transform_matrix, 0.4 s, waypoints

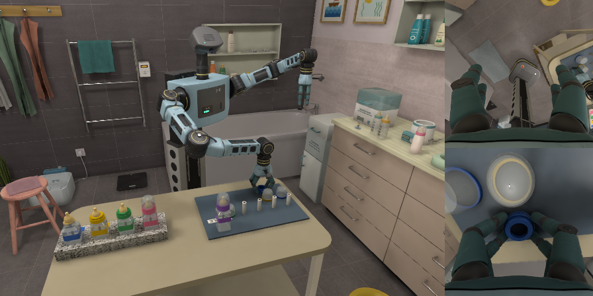R 470 -26 23, 0 0 -100, -60 -80 0, 36, tips 19 -25 131, 19 27 131, -19 25 131, -19 -26 131. L 428 366 368, 0 0 -100, 52 -86 0, 112, tips 19 66 131, 19 -66 131, -19 -66 131, -19 66 131. Base. Camera 1104 -968 757, -62 66 -42, 73 69 0
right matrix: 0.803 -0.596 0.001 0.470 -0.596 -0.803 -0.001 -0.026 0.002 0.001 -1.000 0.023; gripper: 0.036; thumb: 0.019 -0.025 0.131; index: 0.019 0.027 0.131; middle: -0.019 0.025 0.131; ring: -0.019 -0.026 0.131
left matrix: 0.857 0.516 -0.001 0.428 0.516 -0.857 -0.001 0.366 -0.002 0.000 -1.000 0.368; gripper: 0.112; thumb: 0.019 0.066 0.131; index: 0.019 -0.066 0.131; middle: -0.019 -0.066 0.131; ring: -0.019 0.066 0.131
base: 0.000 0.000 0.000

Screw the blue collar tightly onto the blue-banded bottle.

right matrix: 0.802 -0.597 -0.001 0.470 -0.597 -0.802 -0.002 -0.027 0.000 0.002 -1.000 0.031; gripper: 0.019; thumb: 0.019 -0.016 0.129; index: 0.019 0.012 0.128; middle: -0.019 0.011 0.127; ring: -0.019 -0.011 0.127
left matrix: 0.857 0.516 -0.002 0.428 0.516 -0.857 0.000 0.365 -0.001 -0.001 -1.000 0.369
